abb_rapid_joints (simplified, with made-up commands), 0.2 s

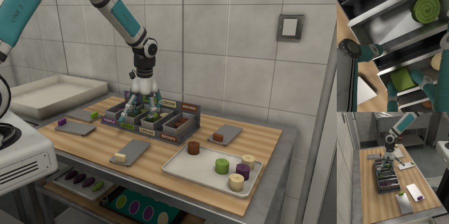R joints -9 33 102 9 43 68, 595 116 85, 1 11 -99, 41 -91 -9, 59, tips 0 -37 147, 109 -35 133, 22 30 147, -23 31 147, -113 -37 129. Torso joints 713. Base. Camera -31 -641 492, 65 65 -39, 70 -71 -2
MoveAbsJ [-8.7,33.4,101.8,9.3,43.5,67.8], v10, fine, tool0;
g_MoveTo 59.1;
Set_thumb [0.0,-37.3,146.9];
Set_index [108.6,-35.3,133.1];
Set_middle [21.5,29.9,146.5];
Set_ring [-23.3,30.6,146.5];
Set_little [-112.6,-36.5,129.3];
Set_torso [713.3];
Set_base [0.0,0.0,0.0];

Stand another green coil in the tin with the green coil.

MoveAbsJ [-8.5,31.4,101.6,8.9,45.7,68.1], v150, fine, tool0;
g_MoveTo 57.7;
Set_thumb [0.0,-37.1,146.9];
Set_index [112.6,-36.2,129.1];
Set_middle [20.2,29.8,146.8];
Set_ring [-22.2,30.2,146.3];
Set_little [-113.0,-37.0,129.1];
Set_base [0.0,0.1,0.0];
